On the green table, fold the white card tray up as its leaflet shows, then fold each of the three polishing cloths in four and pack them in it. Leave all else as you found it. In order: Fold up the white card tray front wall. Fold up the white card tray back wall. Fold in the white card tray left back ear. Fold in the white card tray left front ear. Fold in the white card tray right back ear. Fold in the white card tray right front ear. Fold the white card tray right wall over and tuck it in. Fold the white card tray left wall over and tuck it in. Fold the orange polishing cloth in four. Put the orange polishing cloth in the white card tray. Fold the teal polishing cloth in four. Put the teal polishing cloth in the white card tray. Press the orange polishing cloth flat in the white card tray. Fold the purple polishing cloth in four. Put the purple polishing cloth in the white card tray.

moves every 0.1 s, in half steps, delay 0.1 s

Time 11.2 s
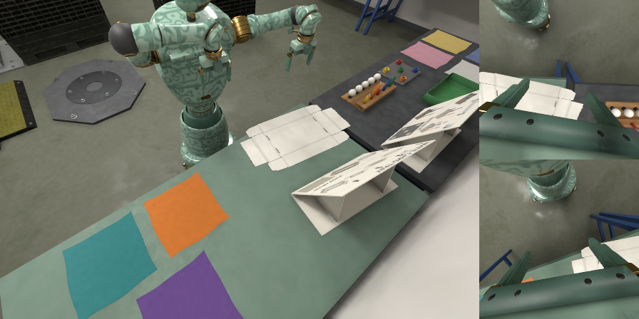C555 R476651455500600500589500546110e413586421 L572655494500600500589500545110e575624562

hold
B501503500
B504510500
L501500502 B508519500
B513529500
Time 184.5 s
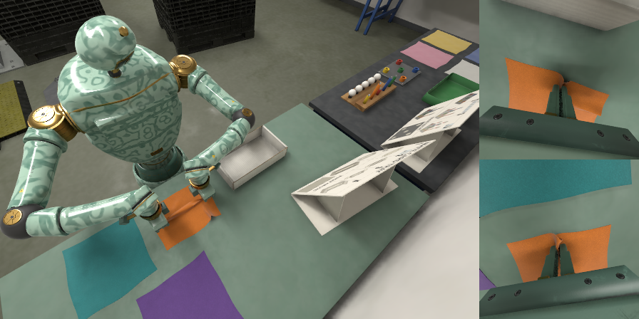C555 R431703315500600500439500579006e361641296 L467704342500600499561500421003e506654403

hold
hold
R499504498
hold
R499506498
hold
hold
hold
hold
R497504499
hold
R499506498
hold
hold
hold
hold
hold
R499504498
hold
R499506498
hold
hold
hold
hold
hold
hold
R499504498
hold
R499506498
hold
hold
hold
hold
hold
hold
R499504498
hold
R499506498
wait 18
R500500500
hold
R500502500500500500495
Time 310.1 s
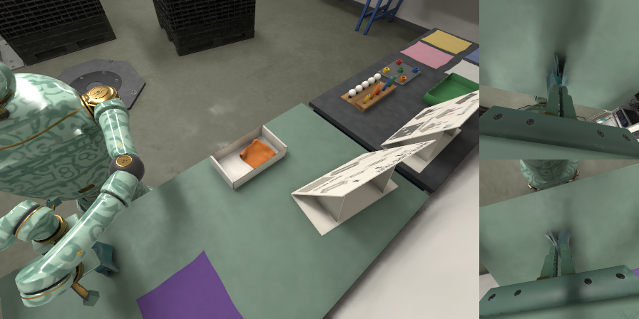C555 R383675290501600500579499561008e319625254 L394675276480594526421500439004e421633331

R492466510 L492464510
R491466513 L491466513
R491466513 L490466514
R490466514 L490466514
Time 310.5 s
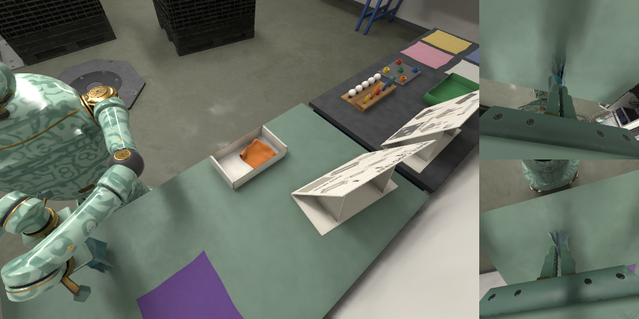C555 R381668293501600500579499561008e319619255 L392667278480594526421500439004e422628332

R490468514e498478504 L488466515
R490466514e498480504 L490466514
R490468514 L490470511e505470511
R490472514 L494482506
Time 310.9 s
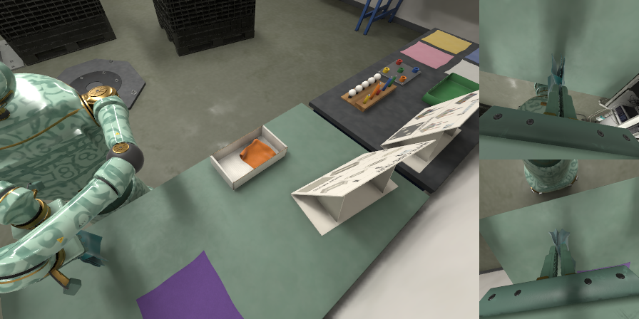C555 R379661295501600500580499561008e318614256 L390660280480594526421500439004e424622333

R492478510 L498492504500500500500
R496486505
hold
L500500500
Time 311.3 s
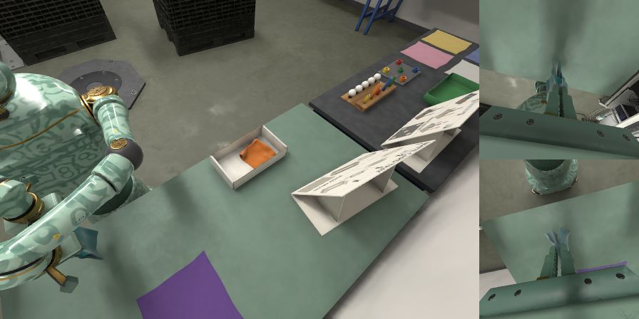C555 R378657297501600500579499561008e317610257 L390659281480594526421500439004e424619334

hold
hold
hold
hold
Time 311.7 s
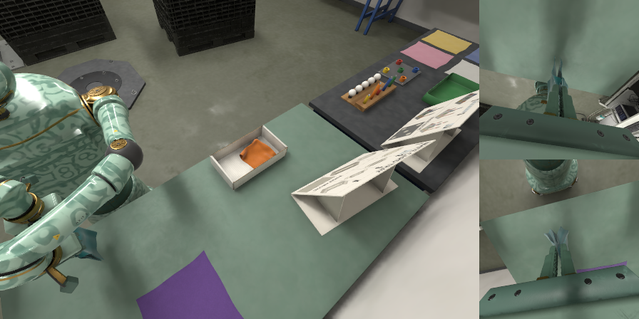C555 R378657297501600500580499561008e317610257 L390659281480594526421500439004e424619334

hold
hold
hold
hold
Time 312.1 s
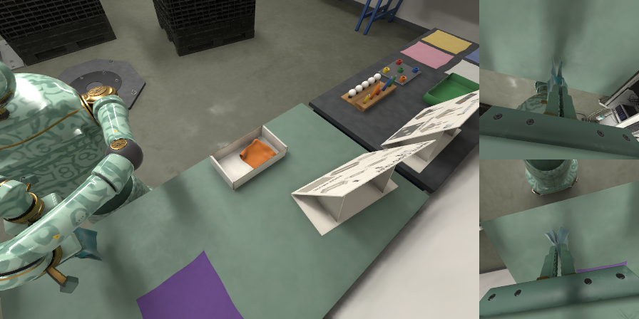C555 R378657297501600500580499561008e317610257 L390659281480594526421500439004e424619334

hold
hold
hold
hold
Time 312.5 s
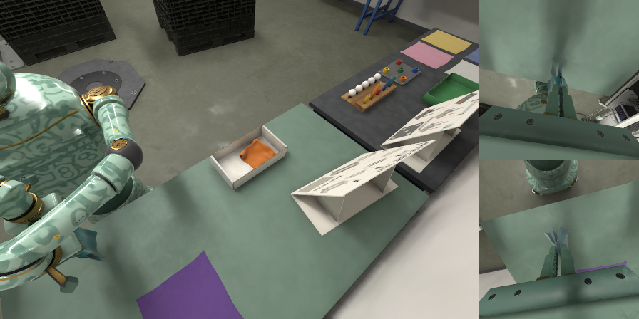C555 R378657297501600500580499561008e317610257 L390659281480594526421500439004e424619334

hold
hold
hold
hold
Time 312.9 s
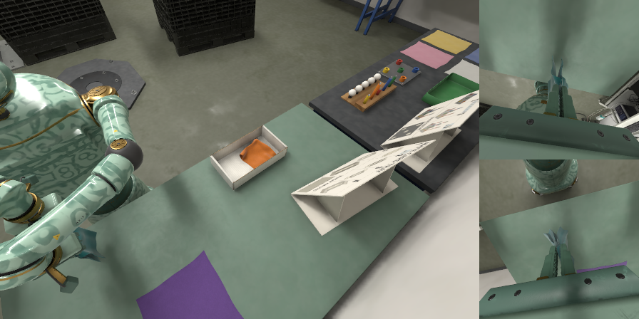C555 R378657297501600500580499561008e317610257 L390659281480594526421500439004e424619334

hold
hold
hold
hold
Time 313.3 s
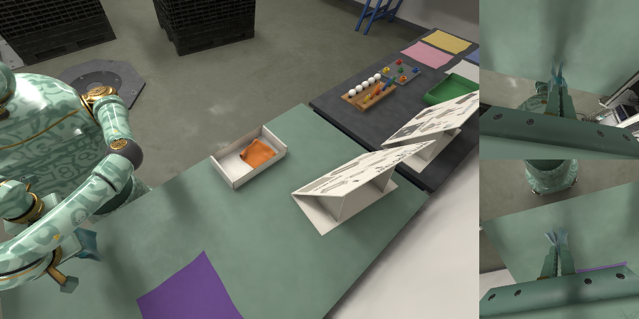C555 R378657297501600500580499561008e317610257 L390659281480594526421500439004e424619334

hold
hold
hold
hold
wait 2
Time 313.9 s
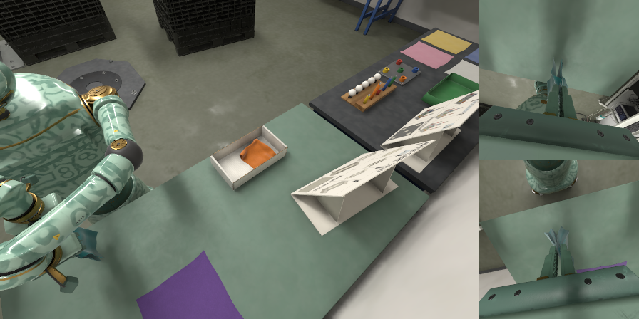C555 R378657297501600500580499561008e317610257 L390659281480594526421500439004e424619334

hold
hold
hold
hold
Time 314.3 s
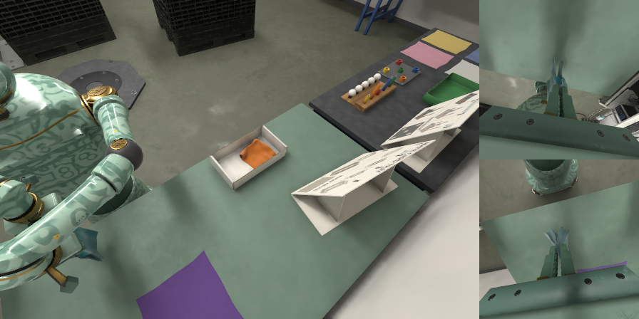C555 R378657297501600500580499561008e317610257 L390659281480594526421500439004e424619334

hold
hold
hold
hold
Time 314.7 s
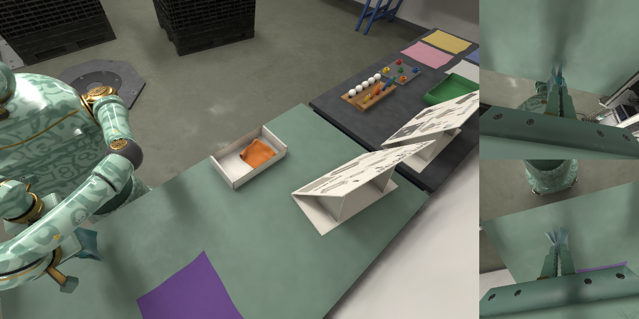C555 R378657297501600500580499561008e317610257 L390659281480594526421500439004e424619334

hold
hold
hold
hold
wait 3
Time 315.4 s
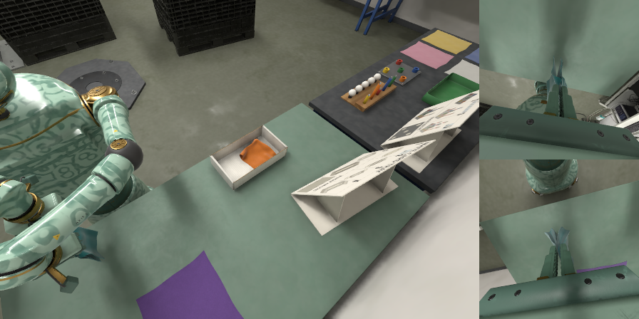C555 R378657297501600500580499561008e317610257 L390659281480594526421500439004e424619334

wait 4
B500501500
B500506500
B500514500
B500522500
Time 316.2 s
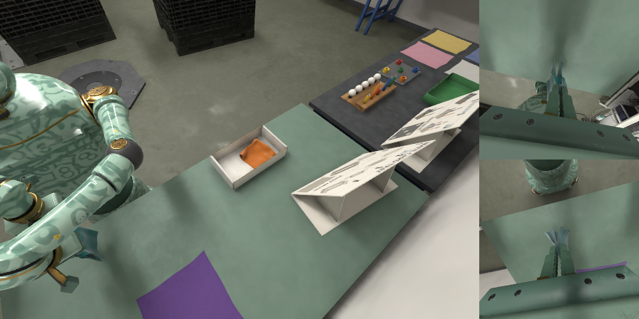C555 R378657297501600500580499561008e318610257 L390659281480594526421500439004e425619335

B500530500
B500537500
B500543500
B500549500
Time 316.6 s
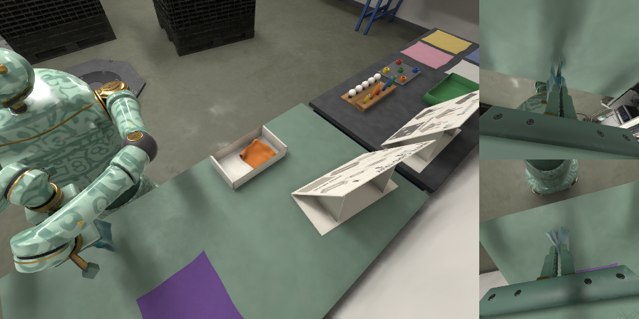C555 R388657305501600500580499561008e328610265 L400659289480594526421500439004e435619342

B500555500
B500559500
B500563500
B500566501
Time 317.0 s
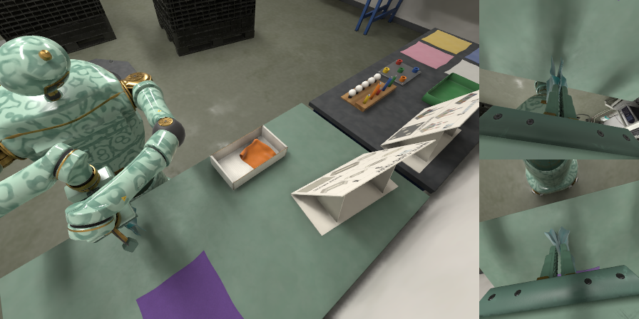C555 R407657319501600500580499561008e346610279 L418659303480594526421500439004e453619356

B500568501
B500569500
B501569500
B501567500
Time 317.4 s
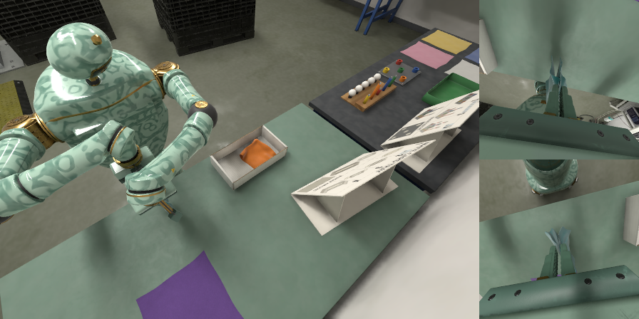C555 R430657337501600500579499561008e369610297 L442659321480594526421500439004e476619374

B500566500
B500562500
R497498502 B500558500
B500554500
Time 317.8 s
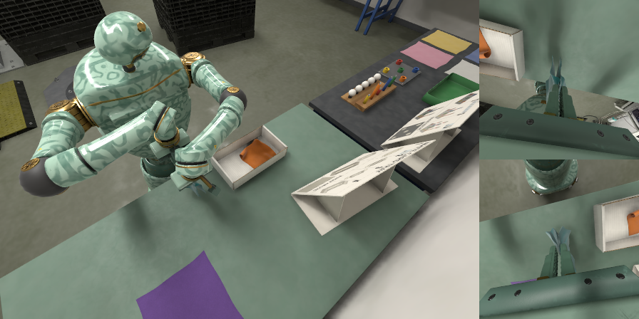C555 R453657354501600500579499561008e392610314 L464659338479594526421500439004e499620391

B500548501
B500541501
B500535500
B500528500
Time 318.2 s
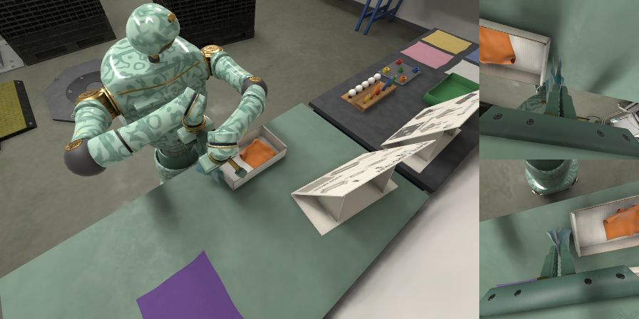C555 R470657367501600500579499561008e409610327 L481659351479594526421500439004e515620404

B500521500
B500513500
hold
hold
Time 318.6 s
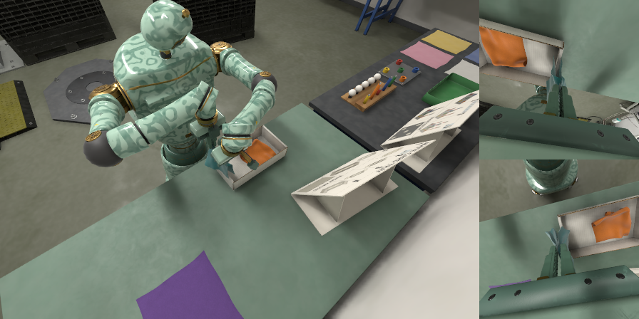C555 R477657373501600500579500561008e416610333 L489659357479594526421500439004e523620410

hold
hold
hold
hold
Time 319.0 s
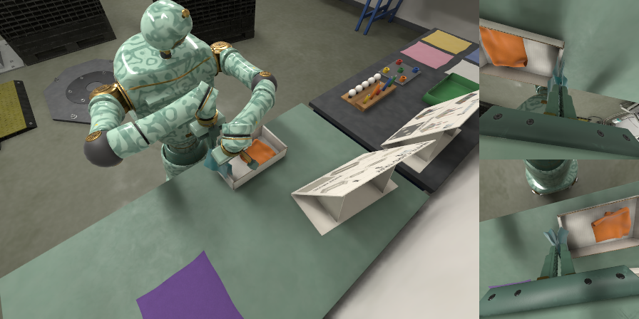C555 R477657373501600500579499561008e416610333 L489659357480594526421500439004e523619410

hold
hold
hold
hold
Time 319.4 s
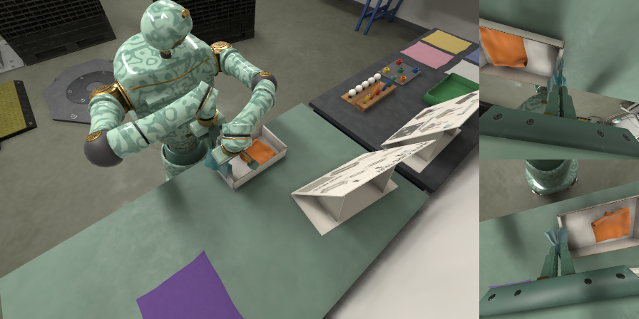C555 R477657373501600500579499561008e416610333 L489659357480594526421500439004e523619410

hold
hold
hold
hold
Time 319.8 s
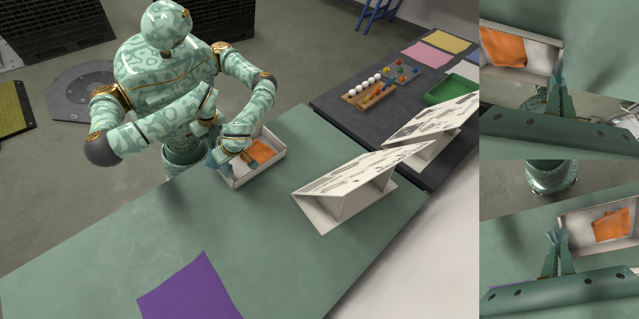C555 R477657373501600500579499561008e416610333 L489659357480594526421500439004e523619410

hold
hold
hold
hold
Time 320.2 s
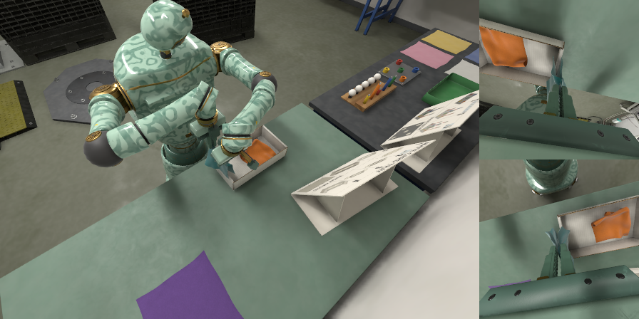C555 R477657373501600500579499561008e416610333 L489659357480594526421500439004e523619410

hold
hold
hold
hold
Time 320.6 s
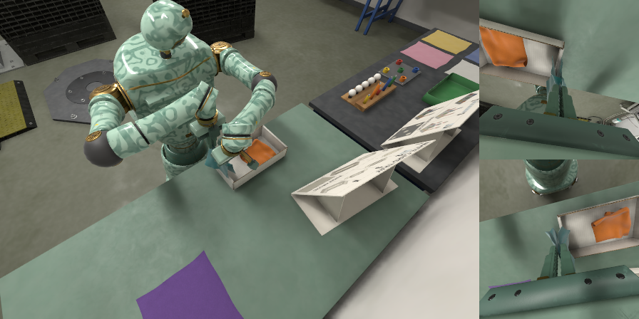C555 R477657373501600500579499561008e416610333 L489659357480594526421500439004e523619410

hold
hold
hold
hold
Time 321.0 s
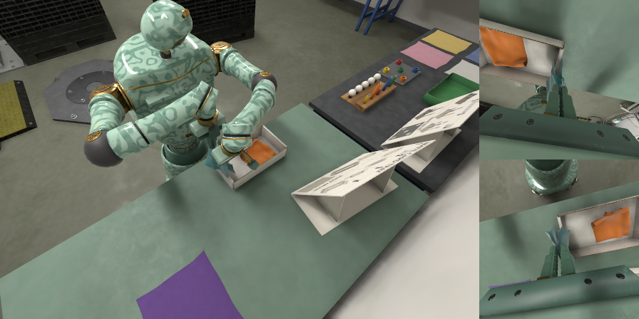C555 R477657373501600500579499561008e416610333 L489659357480594526421500439004e523619410

hold
hold
hold
hold
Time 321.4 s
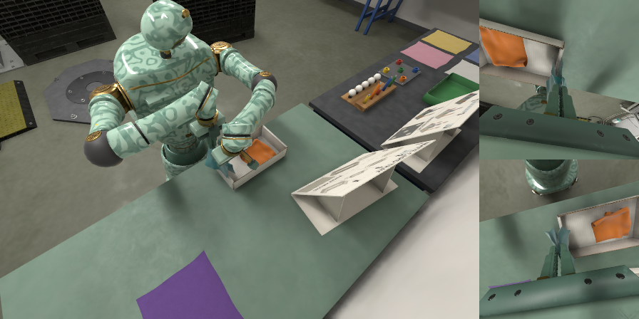C555 R477657373501600500579499561008e416610333 L489659357480594526421500439004e523619410

hold
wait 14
R494502499 L494502499
R491506496 L489504498
R484510494 L482506495
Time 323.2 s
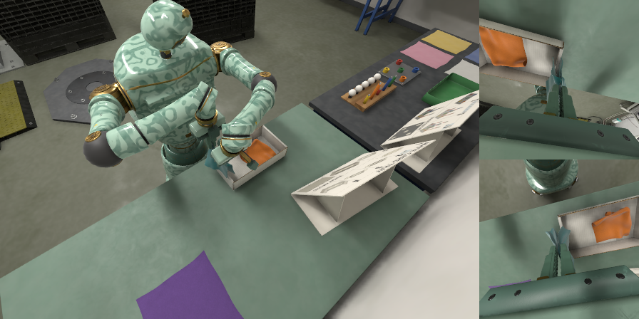C555 R476658373501600500579499561008e416610332 L488659357480594526421500439004e523620410

R480512491 L477508491
R476514489 L475510490
R474516488 L474512488
R476518489 L476516492
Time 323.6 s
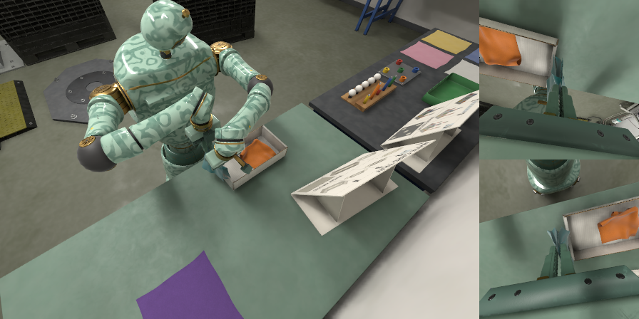C555 R472661370501600500579499561008e412612330 L483662355480594526421500439004e519621408

R480522491 L480520494
R487524494 L488524496
R492526498 L494526499
R496530500 L498528501
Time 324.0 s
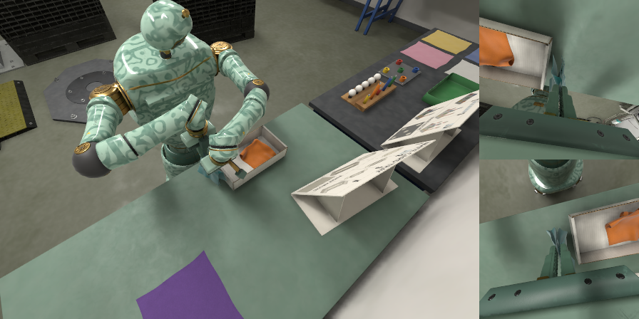C555 R469666368501600500579499561008e408615328 L480666353480594526421500439004e517624406

R501532502e505530497 L503528505
R506528506 L507528507
R511524510 L512524511
R516522514 L519520514
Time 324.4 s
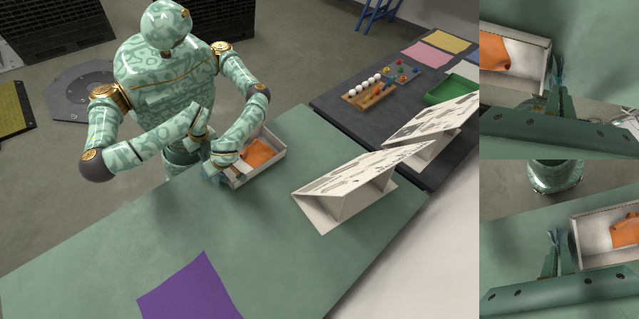C555 R469672369501600500579499561007e409621327 L481673354480594526421500439004e518629407

R520518516 L521516518
R522514519 L523514518
R523512521 L522512519
R525512520498500501500 L525510520499500503500
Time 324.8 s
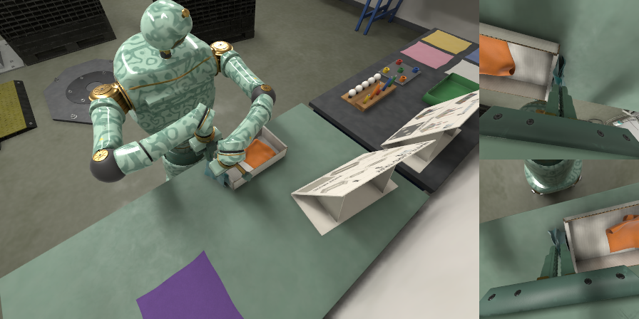C555 R474676373501600500579499561007e414623329 L485676358480594526421500439004e523632410

R525510520497500502500 L525508520498500504500
R525506520497500502500 L525506520498500504500
R525504520498500504500e535504518 L525504520498500504500
R525506520498500504500 L525504520498500504500
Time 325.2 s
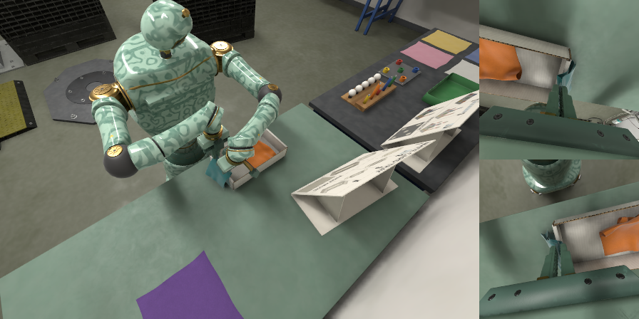C555 R479678377499600498579502561007e421623332 L491678362477594524421497439004e530635414

R526506522498500504500 L526506522498500504500
R526504522495500503500 L526506522498500504500
R525504520495500503500 L525504520498500504500
R525506520497500502500 L525506520498500504500
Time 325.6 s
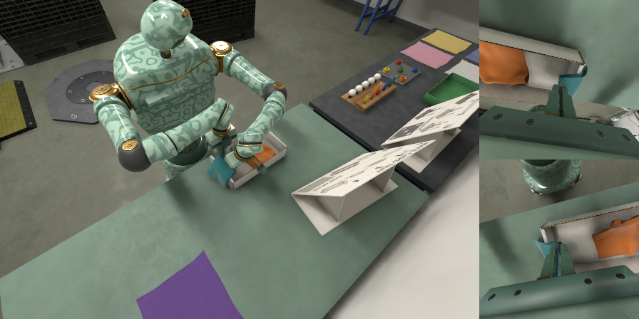C555 R485680381495600495579507561007e430623337 L496680366474594522421493439004e536637420

R525508520498500504500 L523508518496500505500
R525510520498500504500 L522510519496500505500
R522512519496500505500 L522512519498500504500
R521516518496500505500 L521516518498500504500
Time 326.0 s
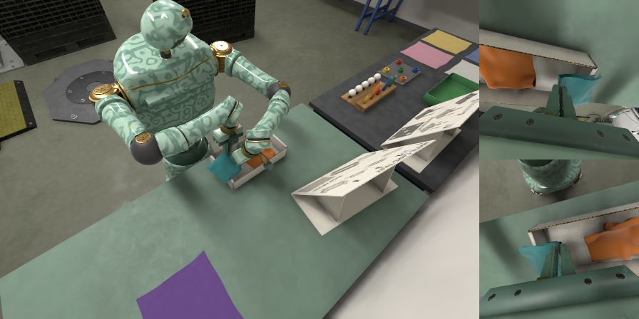C555 R490682385492599494579510560007e437623343 L502682370471594520422489439004e541640426

R520518516495500503500 L520518516496500505500
R520520516495500503500 L520520516496500505500
R520518516498500504500e525518524 L520520516496500505500
R518518517498498504500 L518520517496500505500
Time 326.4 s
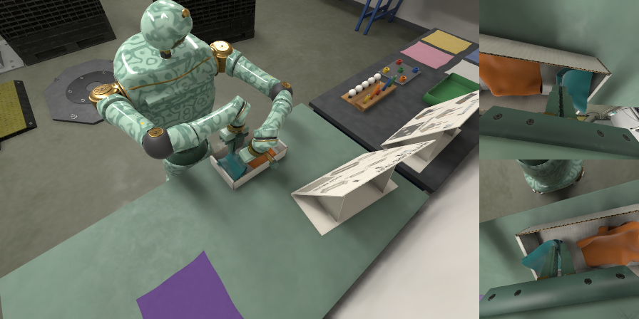C555 R495686389488599490579515560007e443624349 L506686374468593517422484439004e544645432

R517520515496500505500 L519520514496500505500
R516522514496500505500 L516520514496500505500
R516524514495500503500 L514524515496500505500
R514526510497500502500 L514526510496500505500
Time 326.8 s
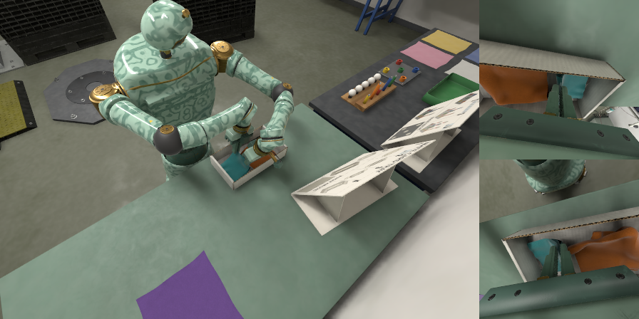C555 R498691392484598488578520560007e448628355 L510691377464592515423480440004e547650437

R511528510497500502500 L511528510
R507524507 L507526507498500501500
R506520506498500501500 L506520506497500502500
R505516504 L503514505
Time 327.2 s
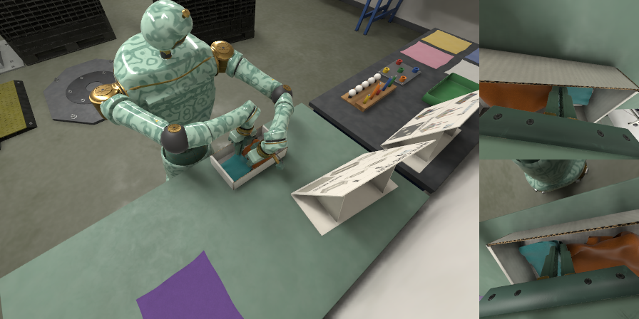C555 R501697393483597486577522559007e452631359 L512697378462592513423477440004e548655441

R502512503 L502510503
R501504502498500501500 L501506502
hold
R500498500500500500500
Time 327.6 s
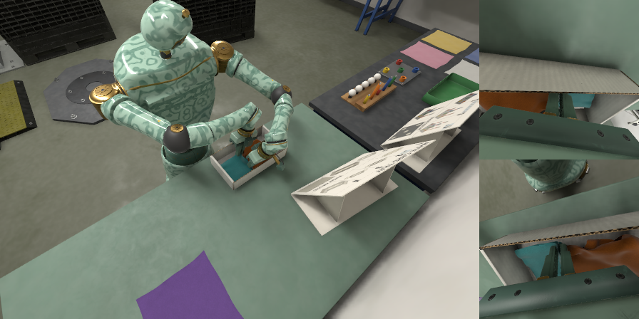C555 R501699394481597485577524559007e453633361 L513699379462592512423476440004e547657443

hold
R498500501500500500509 L498498501500500500512
L498498501
R500496500500500500518 L500498500500500500518
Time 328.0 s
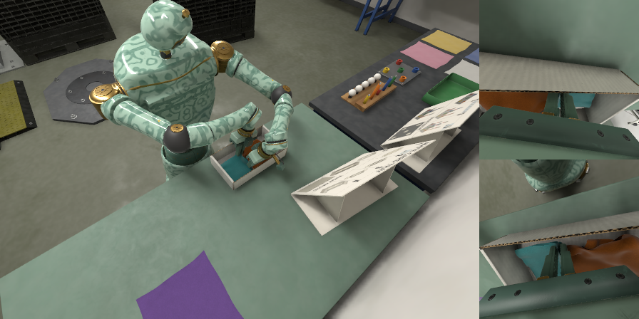C555 R501699394481597485577524559016e453633361 L513699379462592512423476440016e548657443

R500494500 L500496500
R500492500 L498492501
L498494501
hold
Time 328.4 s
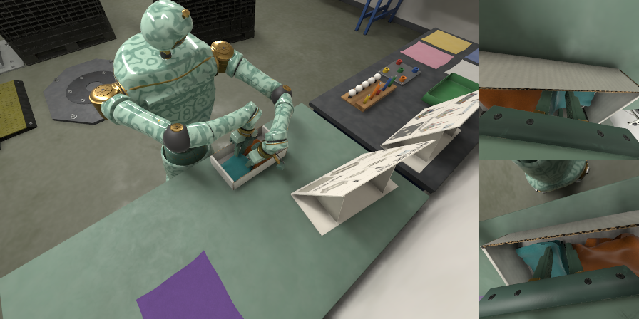C555 R502698394481597485577524559025e453632361 L513698379462592512423476440025e548656442

hold
R499498503498500501500 L501498502498500504500
R500496504498500504500 L501496502496500505500
R502494503496500505500 L502492503494500506500
R504492502493500507500 L505490504494500509500
